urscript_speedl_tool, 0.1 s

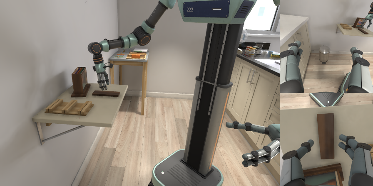R -206 403 1034, 23 97 -2, -9 0 -100, 67, tips 0 -43 146, 12 41 147, -12 41 146. L 297 323 411, -95 26 16, 15 -5 99, 126, tips 0 75 145, 12 -74 147, -12 -74 147. Base. Camera 469, 1 40 92, 100 -3 0

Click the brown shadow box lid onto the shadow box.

speedl(in_tool([-0.024, -0.008, 0.076, 0.00, 0.00, 0.00]), a=5) # right
rq_move(119) # right
set_thumb([0.000, 0.000, 0.000]) # right
set_index([0.000, 0.000, 0.000]) # right
set_middle([0.000, 0.000, 0.000]) # right
speedl(in_tool([0.000, 0.000, 0.000, 0.00, 0.00, 0.00]), a=5) # left
rq_move(0) # left
set_thumb([0.000, 0.000, 0.000]) # left
set_index([0.000, 0.000, 0.000]) # left
set_middle([0.000, 0.000, 0.000]) # left
set_base([0.000, 0.000, 0.00])
